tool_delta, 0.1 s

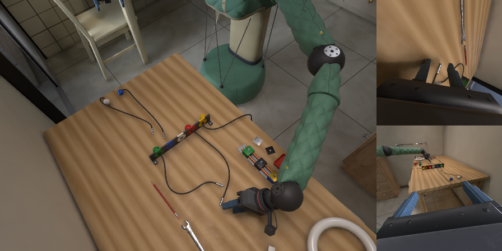R -458 695 1118, 35 15 -92, -91 -18 -38, 110. L 61 861 168, -71 70 -2, -70 -70 14, 42. Camera 1642, -9 86 50, 100 10 0

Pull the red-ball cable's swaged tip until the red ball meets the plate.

R500500501500500500500 L499491498502500500503
